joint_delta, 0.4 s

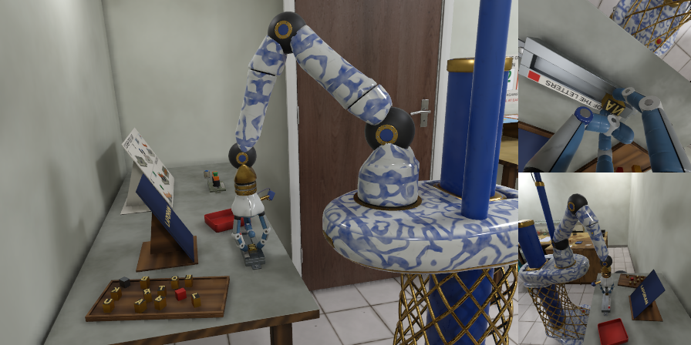R joints 36 40 10 125 -19 19 -101, 378 -161 38, -3 2 -100, -2 100 2, 34, tips 0 28 103, 20 11 148, -20 12 148. Torso joints 592. Base. Camera 536 836 523, -18 -95 -27, -98 20 -5

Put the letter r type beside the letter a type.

R505482509500505519499502t500500499i501501499m499501500 B500500500
